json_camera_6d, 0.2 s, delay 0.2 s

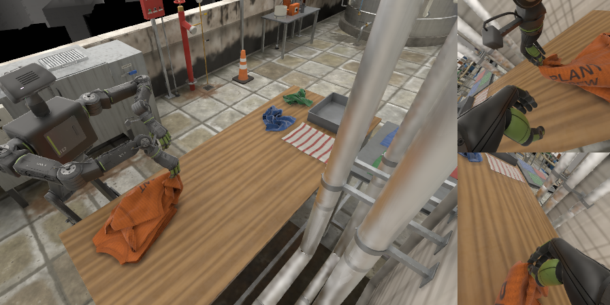R -276 97 1244, -1 73 68, 99 10 -9, 0, tips 18 48 121, 23 60 126, 4 53 124, -13 51 122, -28 52 109. L -368 -36 1358, 3 73 68, -81 -39 45, 40, tips 15 -19 125, 21 -75 125, 4 -75 125, -12 -75 122, -27 -77 109. Base. Camera 1113, -4 -73 -68
{"right": {"position": [-0.276, 0.097, 1.244], "rotation": [0.135, -0.675, 0.725, 0.991, 0.103, -0.089], "gripper": 0.000, "thumb": [0.018, 0.048, 0.121], "index": [0.023, 0.060, 0.126], "middle": [0.004, 0.053, 0.124], "ring": [-0.013, 0.051, 0.122], "little": [-0.028, 0.052, 0.109]}, "left": {"position": [-0.368, -0.036, 1.358], "rotation": [-0.592, 0.565, -0.574, -0.805, -0.387, 0.449], "gripper": 0.040, "thumb": [0.015, -0.019, 0.125], "index": [0.021, -0.075, 0.125], "middle": [0.004, -0.075, 0.125], "ring": [-0.012, -0.075, 0.122], "little": [-0.027, -0.077, 0.109]}, "base": [0.000, 0.000, 0.000]}

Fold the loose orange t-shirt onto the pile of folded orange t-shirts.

{"right": {"position": [-0.274, 0.095, 1.247], "rotation": [0.135, -0.673, 0.728, 0.991, 0.104, -0.087], "gripper": 0.000, "thumb": [0.019, 0.068, 0.110], "index": [0.020, 0.040, 0.118], "middle": [0.005, 0.048, 0.122], "ring": [-0.013, 0.051, 0.121], "little": [-0.028, 0.052, 0.109]}, "left": {"position": [-0.366, -0.037, 1.361], "rotation": [-0.593, 0.562, -0.577, -0.805, -0.387, 0.449], "gripper": 0.040, "thumb": [0.015, -0.019, 0.125], "index": [0.021, -0.075, 0.125], "middle": [0.004, -0.075, 0.125], "ring": [-0.012, -0.075, 0.121], "little": [-0.027, -0.077, 0.109]}, "base": [0.025, 0.088, -0.002]}
